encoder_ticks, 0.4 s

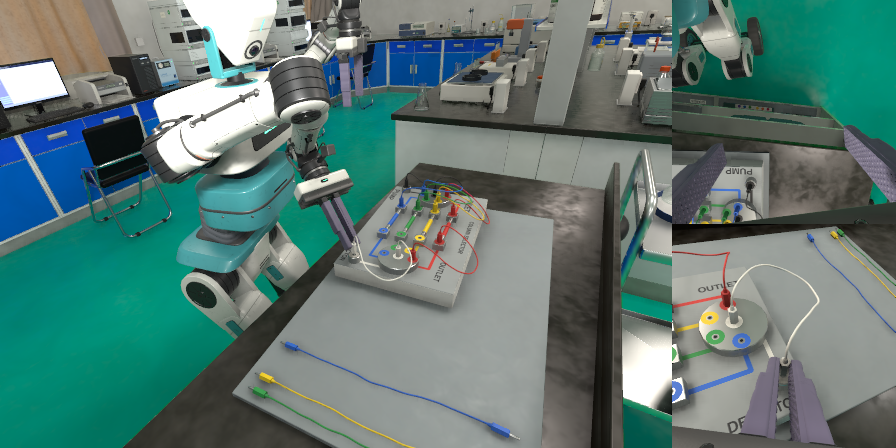R joints 114 3 -119 131 -102 100 165, 371 -143 93, 56 -47 -68, -64 -77 0, 11. L joints 158 73 -112 123 -49 115 -124, 260 320 305, 0 0 -100, 0 100 0, 128. Torso joints 303. Base. Camera 583 -778 558, -31 79 -52, 95 31 -8
3342,2079,696,3542,890,3184,3927,11,3842,2877,777,3447,1495,3356,636,128,303,0,0,2048

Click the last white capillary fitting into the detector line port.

3324,2086,682,3538,873,3166,3924,0,3841,2875,776,3445,1494,3355,635,128,302,0,0,2048
